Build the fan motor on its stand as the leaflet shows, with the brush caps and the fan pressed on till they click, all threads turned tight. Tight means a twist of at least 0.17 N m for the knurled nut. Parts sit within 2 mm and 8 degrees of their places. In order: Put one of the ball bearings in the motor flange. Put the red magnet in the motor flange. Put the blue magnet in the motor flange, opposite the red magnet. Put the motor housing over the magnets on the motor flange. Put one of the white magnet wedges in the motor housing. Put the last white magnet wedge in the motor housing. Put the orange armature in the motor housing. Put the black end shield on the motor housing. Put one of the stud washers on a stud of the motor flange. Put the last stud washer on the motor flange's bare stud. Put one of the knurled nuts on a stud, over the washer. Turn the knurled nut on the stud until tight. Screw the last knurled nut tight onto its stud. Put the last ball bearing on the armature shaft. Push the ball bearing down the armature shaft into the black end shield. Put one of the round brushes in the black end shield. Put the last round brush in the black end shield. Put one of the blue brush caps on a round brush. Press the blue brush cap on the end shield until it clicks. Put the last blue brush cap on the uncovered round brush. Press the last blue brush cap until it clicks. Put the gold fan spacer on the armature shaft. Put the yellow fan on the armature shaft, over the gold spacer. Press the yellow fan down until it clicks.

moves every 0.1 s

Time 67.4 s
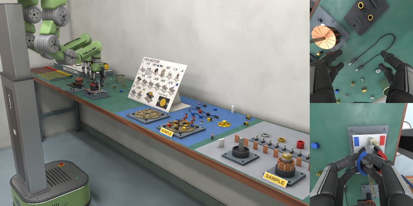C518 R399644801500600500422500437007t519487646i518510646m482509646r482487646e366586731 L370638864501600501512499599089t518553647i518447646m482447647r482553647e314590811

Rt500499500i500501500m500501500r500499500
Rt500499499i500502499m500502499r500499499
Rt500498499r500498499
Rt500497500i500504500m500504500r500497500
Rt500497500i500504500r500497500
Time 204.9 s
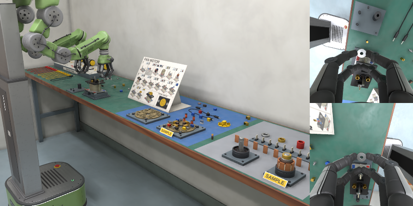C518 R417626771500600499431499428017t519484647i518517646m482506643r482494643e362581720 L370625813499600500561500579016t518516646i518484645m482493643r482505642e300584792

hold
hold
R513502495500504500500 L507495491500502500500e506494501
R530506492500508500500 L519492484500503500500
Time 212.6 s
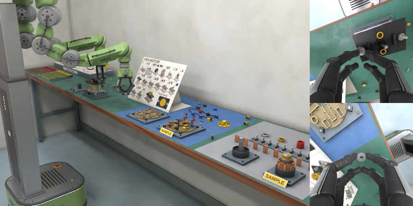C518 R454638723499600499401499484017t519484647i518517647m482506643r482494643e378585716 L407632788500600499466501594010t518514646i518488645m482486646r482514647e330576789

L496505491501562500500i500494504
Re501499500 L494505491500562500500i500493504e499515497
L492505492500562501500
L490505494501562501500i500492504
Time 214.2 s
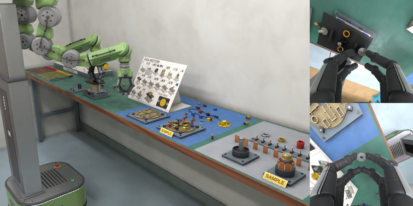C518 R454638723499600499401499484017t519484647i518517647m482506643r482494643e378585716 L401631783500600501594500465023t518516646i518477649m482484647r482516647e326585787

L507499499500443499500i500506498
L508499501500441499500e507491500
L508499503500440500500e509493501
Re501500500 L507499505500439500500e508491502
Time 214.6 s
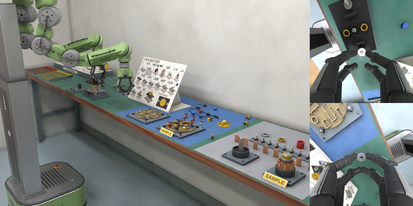C518 R454638722499600499401499484017t519484647i518517647m482506643r482494643e378585716 L405631783499600501588500547017t518516646i518483647m482484647r482516647e329582787

L505500507500440500500
L503500508500440499500
L502499509500440499500t500498499i500505498m500504498r500495498
L500499509500440500500t500487495i500520492m500519492r500481492
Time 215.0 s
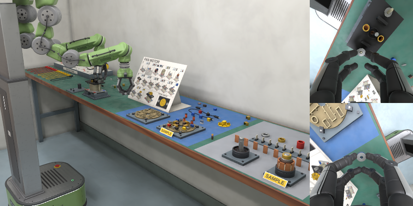C518 R454638723499600499401499484017t519484647i518517647m482506643r482494643e378585716 L407631786500600500521500598016t518516646i518484646m482485646r482515646e330577788

L498499509500440500500t500497499i500505498m500504498r500495498
L496499509500439500500t500488495i500517492m500517493r500483492
L494499508500439500500t500505503i500491504m500493504r500508504
Rt499512496i501482493 L492500507500440500500i500491504
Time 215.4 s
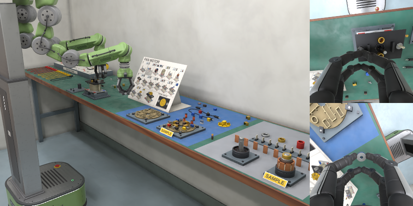C518 R454638723499600499401499484017t519484647i518517647m482506643r482494643e378585716 L406631790499600499438500578000t518508644i518495643m482493644r482506643e329573790

Ri501482493 L492500506500447500500
Ri501482493 L493500504500458500500
L495499502500473500500r500501500
L498499500500488500500
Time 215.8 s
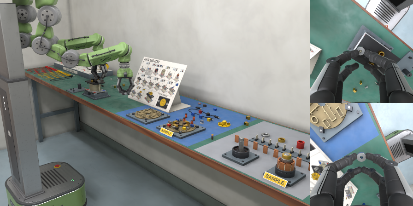C518 R454638723499600499401499484017t518484647i518516646m482506643r482494643e378585716 L404631791500600499404500528011t518514647i518486646m482487647r482514647e326571790

L499499500500497500500
hold
hold
L498504500
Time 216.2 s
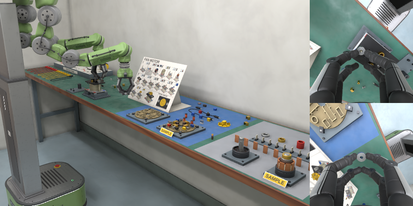C518 R454638723499600499401499484017t518484647i518516646m482506643r482494643e378585716 L404631791500600499403500525011t518514647i518486646m482487647r482514647e327570790

L498507500500502500500
L500506500500512500500
L501504499500525500500i500499501e504508499
Re501502500 L503504497501541500500e506511499
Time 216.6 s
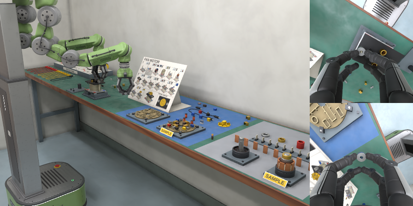C518 R454638722500600499401499484017t518484647i518516646m482506643r482494643e378585716 L405632791500600499412501547011t518514647i518487645m482486647r482514647e327572790

L504503495501554500500
R499498500500501500500 L503504493501561501500
L502504492500562501500i500499502
L499504491500561500500t501500500i500498502
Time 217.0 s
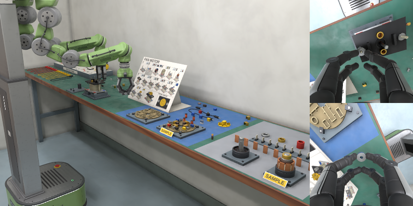C518 R454638722499600499401499484017t518484647i518516646m482506643r482494643e378585716 L407632788499600499478501597011t518514647i518487646m482486647r482514647e330575789

L497504491500561500500
L495504491501562500500i500498502
L493504492501562500500
L491504493500561500500i500497503
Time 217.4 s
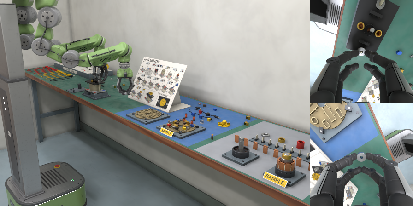C518 R454638722499600499401499484017t518484647i518516646m482506643r482494643e378585716 L406632784499600500560500580011t519514647i518487646m482486647r482514647e330578788

L490504495500561500500
L489504496500562500500t499500500
L488505498500562500500
L488505501500561500500i500495502
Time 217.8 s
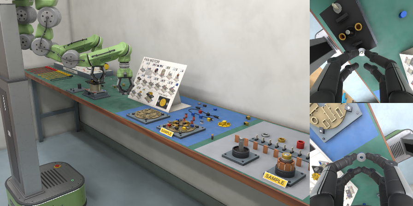C518 R454638722499600499401499484017t518484647i518516646m482506643r482494643e378585716 L403632782500600501600500505010t518514647i518488646m482486647r482514647e328583787

L488505502500559500500
L491504503500549500500
L493503503499536500500t500502500i500491503m500497500r500502500
L495500502499521500500t500503500i500491503
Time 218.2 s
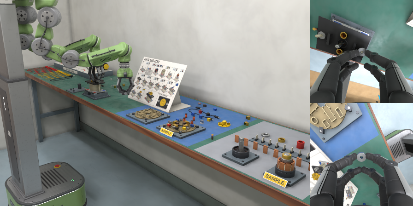C518 R454638722499600499401499484017t518484647i518516646m482506643r482494643e378585716 L400633783501600501584500445015t518515647i518484648m482485647r482515647e325586787

L497497501500506500500i500490503r500502500
L500495499500490500500i500500499
L502496498500475500500i500503498
L505499498500459500500t500499500i500504498
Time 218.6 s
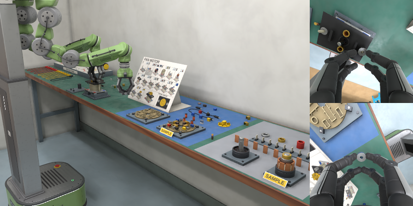C518 R454638722499600499401499484017t518484647i518516646m482506643r482494643e378585716 L401631783500600501594500465019t518517647i518482647m482484647r482516647e325585787

Re501499500 L507499498500447500500e509493499
L508499500500441500500
Rt501512495i499482493 L508499502500440500500
Ri499482493 L507499505500439499500
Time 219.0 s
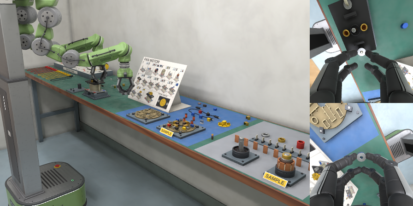C518 R454638722499600499401499484017t519484647i518516646m482506643r482494643e378585716 L405631783499600501588500547017t518516647i518483647m482484647r482516647e329581787

Ri499482493 L506500506500439499500
Ri499482493 L504500507500440500500
Ri499482493 L503499508500440500500t500498500i500503500m500502500r500498500
Ri499482493 L501499509500440499500t500492497i500511496m500511496r500489496
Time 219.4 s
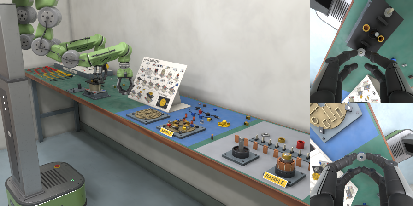C518 R454638722499600499401499484017t519484647i518516646m482506643r482494643e378585716 L407631786499600500520500598014t518515647i518485647m482485647r482515647e330577788

Ri499482493 L499499509500440499500t500499500i500502500m500502500r500498500
Ri499482493 L497499509500440500500
L495499509500440500500e497494503
L493500508500439500500e495496503
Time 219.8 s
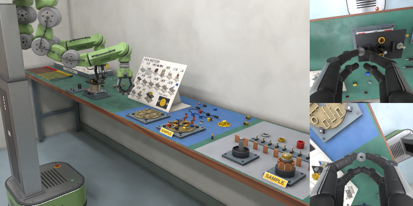C518 R454638722499600499401499484017t519484647i518516646m482506643r482494643e378585716 L406631789499600500447500585011t518514646i518486646m482487646r482513646e329573789

L492500507500441500500
L493499504500452500500
L494500502500465500500
L496503501500481500500
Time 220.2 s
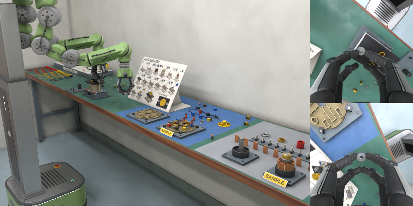C518 R454638722499600499401499484017t519484647i518516646m482506643r482494643e378585716 L404631791500600499405500531012t518514647i518486647m482486647r482514647e327571790

L498507501500495500500
L500506500500512500500
L501504499500526500500
L503504497500542500500
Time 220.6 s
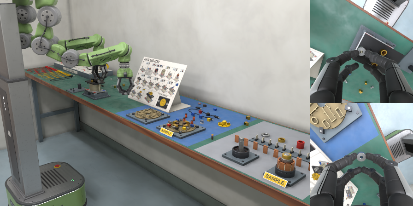C518 R454638722499600499401499484017t519484647i518516646m482506643r482494643e378585716 L405632791500600499412501547011t518514647i518487646m482486647r482514647e327572790

L504504495501554500500t500499500
L503504493501560501500
L501504491501562501500i500499502
L499504491501563500500
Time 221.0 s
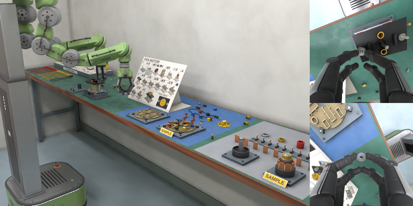C518 R454638722499600499401499484017t519484647i518516646m482506643r482494643e378585716 L407632788499600499466500594011t518514647i518487646m482486647r482514647e330574789

L497504491500562500500i500498502
L494504491500562500500t501500500
Re501499500 L493504492501562500500e497515496
R499499501 L491504493501562500500
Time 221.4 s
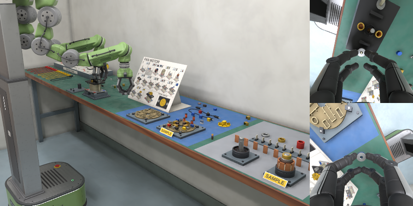C518 R454638722500600499401499484017t519484647i518516646m482506643r482494643e378585716 L407633784500600500551500586013t519514647i518485647m482486647r482514647e330578788

L491503494500562500500
L490503496500562500500
L489503497500562500500t499500500i500502500
L489502498500562500500i500503499
